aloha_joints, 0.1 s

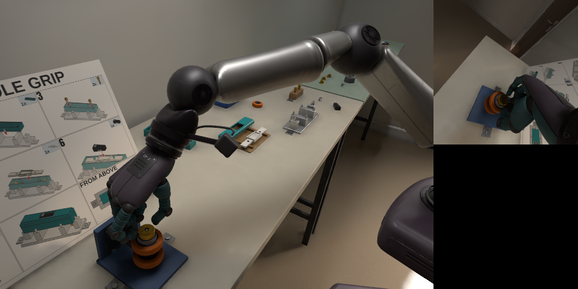R joints -29 57 60 62 -34 49 -23, 355 597 874, 0 -1 -100, -11 99 -1, 17, tips 17 24 106, 17 70 108, 6 43 74, -10 40 66, -21 40 59. Torso joints 515. Base. Camera 20 760 1263, 63 -58 -52, -64 -76 7
[-0.509, 0.997, 1.053, 1.075, -0.590, 0.856, -0.400, 0.18, 0.017, 0.024, 0.106, 0.017, 0.070, 0.108, 0.006, 0.043, 0.074, -0.010, 0.040, 0.066, -0.021, 0.040, 0.059, 0.515, 0.000, 0.000, 0.000]

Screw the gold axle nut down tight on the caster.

[-0.528, 1.120, 1.184, 0.910, -0.547, 1.080, -0.787, 0.18, 0.017, 0.024, 0.106, 0.017, 0.070, 0.108, 0.006, 0.043, 0.074, -0.010, 0.040, 0.065, -0.021, 0.039, 0.059, 0.515, 0.000, 0.000, 0.000]
